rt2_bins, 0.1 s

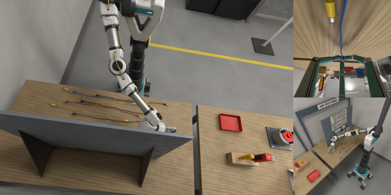R 585 329 849, -14 72 -68, -92 16 37, 13, tips 0 -12 200, 9 7 197, -14 8 199. Base. Camera 911 23 1964, -45 7 -89, -10 99 13

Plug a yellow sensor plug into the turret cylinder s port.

0 128 128 128 128 128 128 255 128 128 128 128 128 128 128 128 128 128 128 128
